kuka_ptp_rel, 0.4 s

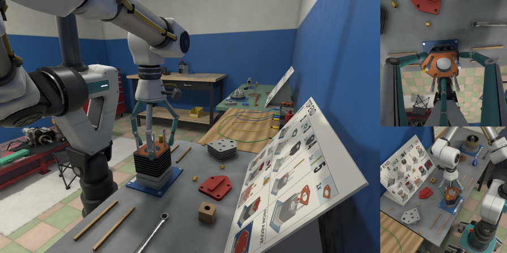R joints 132 29 -106 126 -60 75 34, 304 -15 127, -4 0 -100, -58 -82 2, 94, tips 0 -54 200, 46 27 200, -46 27 199. Torso joints 260. Camera 612 -451 392, -37 86 -36, 92 39 -2

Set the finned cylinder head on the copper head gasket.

PTP_REL {A1 1.44, A2 0.14, A3 1.43, A4 -0.59, A5 1.59, A6 1.49, A7 -0.22}
SET_middle({middle_x -0.5, middle_y -0.4, middle_z 1.0})
